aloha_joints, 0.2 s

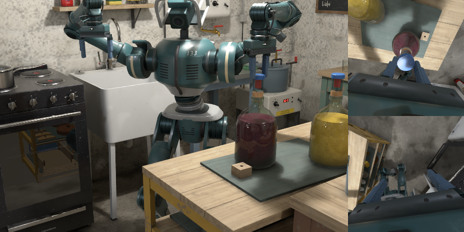R joints 146 56 -107 104 -53 111 -130, 349 -275 376, 0 1 -100, 0 -100 -1, 110. L joints -10 133 20 94 132 -91 64, 398 379 338, 1 1 -100, 74 -68 0, 43. Torso joints 308. Base. Camera 1842 542 628, -91 -30 -29, -31 95 -2
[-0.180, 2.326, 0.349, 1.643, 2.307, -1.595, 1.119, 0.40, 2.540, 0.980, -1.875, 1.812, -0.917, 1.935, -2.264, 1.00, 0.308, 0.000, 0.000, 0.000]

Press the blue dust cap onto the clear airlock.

[-0.190, 2.322, 0.346, 1.642, 2.309, -1.592, 1.116, 0.32, 2.540, 0.974, -1.874, 1.805, -0.916, 1.936, -2.265, 1.00, 0.307, 0.000, 0.000, 0.000]
